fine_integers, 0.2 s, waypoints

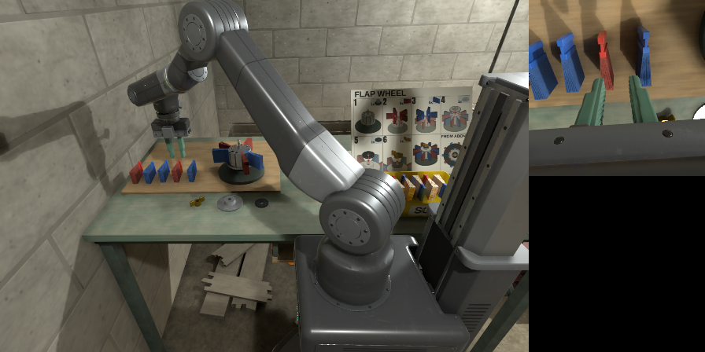R 550 -444 109, -1 0 -100, -100 -2 1, 25. Base. Camera 214 399 558, 4 -84 -54, -100 -3 -3
55016,-44408,10878,22384,-21975,-43,2500,0,0,0

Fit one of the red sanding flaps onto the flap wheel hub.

56628,-44758,9078,22470,-21965,29,2500,7,-3,5
